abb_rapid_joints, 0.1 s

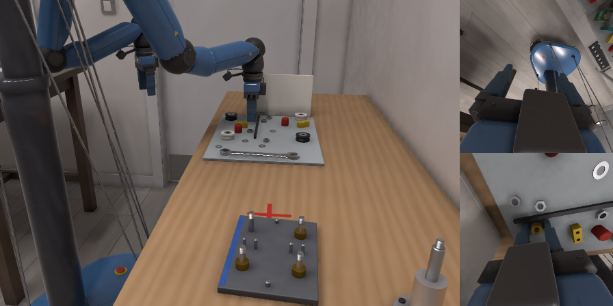R joints -20 24 69 0 -94 55, 550 -41 24, 0 0 -100, -57 -82 0, 33. L joints 10 -24 134 0 -111 -10, 277 250 87, 0 0 -100, 0 -100 0, 94. Torso joints 777. Base. Camera -118 -1153 427, 43 82 -38, 89 -47 0
T_ROB_R: MoveAbsJ [-20.3,24.2,69.3,0.1,-93.6,55.4], vmax, fine, tool0;
T_ROB_R: g_MoveTo 32.7;
T_ROB_L: MoveAbsJ [9.9,-23.6,134.1,0.0,-110.6,-9.9], vmax, fine, tool0;
T_ROB_L: g_MoveTo 94.0;
Set_torso [776.6];
Set_base [0.0,0.0,0.0];

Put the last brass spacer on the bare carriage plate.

T_ROB_R: MoveAbsJ [-20.3,24.3,69.0,0.1,-93.5,55.4], vmax, fine, tool0;
T_ROB_R: g_MoveTo 0.0;
